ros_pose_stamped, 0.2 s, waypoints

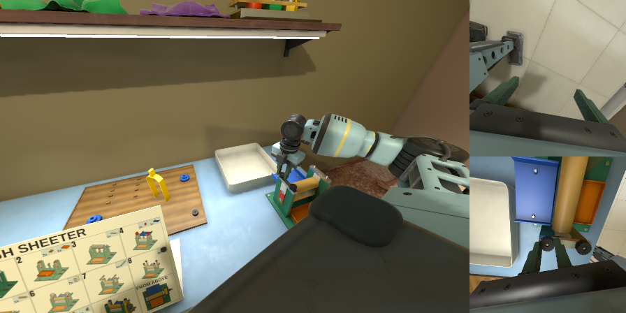R 381 -478 1013, 0 -1 -100, -100 -9 0, 25. L 14 324 417, -1 0 -100, 2 100 0, 110. Base. Camera 101 -50 1447, 67 -46 -59, -57 -82 0
right_pose: {position: {x: 0.3807, y: -0.4777, z: 1.0131}, orientation: {x: 0.740, y: -0.673, z: 0.002, w: 0.002}}
right_gripper: {position: 0.0253}
left_pose: {position: {x: 0.0142, y: 0.3236, z: 0.4172}, orientation: {x: -0.009, y: -1.000, z: 0.002, w: 0.004}}
left_gripper: {position: 0.1100}
base: {forward: 0.0000, left: 0.0000, turn_left: 0.000}

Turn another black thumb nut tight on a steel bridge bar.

right_pose: {position: {x: 0.3807, y: -0.4777, z: 1.0131}, orientation: {x: 0.560, y: -0.828, z: 0.001, w: 0.002}}
right_gripper: {position: 0.0174}
left_pose: {position: {x: 0.0138, y: 0.3235, z: 0.4171}, orientation: {x: -0.009, y: -1.000, z: 0.002, w: 0.004}}
